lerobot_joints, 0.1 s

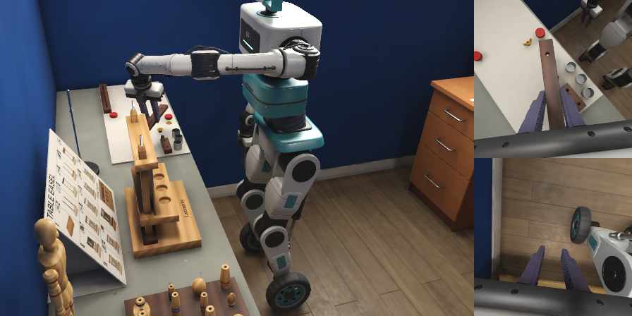R joints -40 26 -16 76 -164 31 14, 21 -341 467, 0 0 -100, 0 100 0, 36. L joints 94 3 -109 62 -57 67 111, 492 -73 923, -17 -30 -94, -87 50 0, 31. Torso joints 395. Base. Camera 661 1472 1728, -26 -80 -54, -95 30 3
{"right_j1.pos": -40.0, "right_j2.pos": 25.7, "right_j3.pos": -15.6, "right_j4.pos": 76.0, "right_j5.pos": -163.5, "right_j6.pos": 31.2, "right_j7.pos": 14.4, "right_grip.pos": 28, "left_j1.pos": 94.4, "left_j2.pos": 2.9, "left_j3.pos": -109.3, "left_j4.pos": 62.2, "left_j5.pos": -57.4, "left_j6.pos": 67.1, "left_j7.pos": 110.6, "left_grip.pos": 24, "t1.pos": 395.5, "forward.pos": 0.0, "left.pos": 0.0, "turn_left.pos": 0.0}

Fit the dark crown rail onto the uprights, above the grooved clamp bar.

{"right_j1.pos": -40.0, "right_j2.pos": 25.7, "right_j3.pos": -15.6, "right_j4.pos": 76.0, "right_j5.pos": -163.5, "right_j6.pos": 31.2, "right_j7.pos": 14.4, "right_grip.pos": 28, "left_j1.pos": 95.4, "left_j2.pos": 5.7, "left_j3.pos": -107.7, "left_j4.pos": 63.1, "left_j5.pos": -56.8, "left_j6.pos": 72.5, "left_j7.pos": 100.8, "left_grip.pos": 17, "t1.pos": 395.5, "forward.pos": 0.0, "left.pos": 0.0, "turn_left.pos": 0.0}
